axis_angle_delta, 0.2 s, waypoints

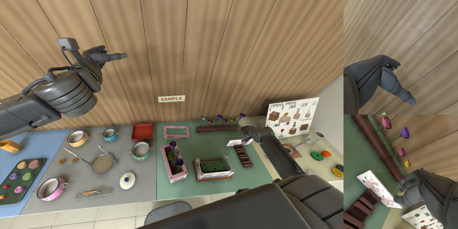R 385 -563 121, -9 -32 -94, 99 -16 -4, 16, tips 12 26 104, 20 54 105, 5 54 105, -8 34 55, -18 33 50. L 539 61 621, 67 -74 -4, -74 -67 1, 81, tips 13 10 103, 18 -89 104, 3 -90 105, -11 -90 102, -24 -88 86. Base. Camera 130 -21 756, 65 -16 -74, -25 -97 0

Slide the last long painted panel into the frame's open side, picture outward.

right position: 0.0 -0.1 -1.1; rotation: -0.80 0.58 -0.15 0.4; thumb: 0.0 0.0 0.0; index: 0.0 0.0 0.0; middle: 0.0 0.0 -0.1; little: 0.0 0.0 0.0
left position: 0.0 0.0 0.0; rotation: -0.61 -0.79 -0.08 0.1
base: 0.0 0.0 0.0
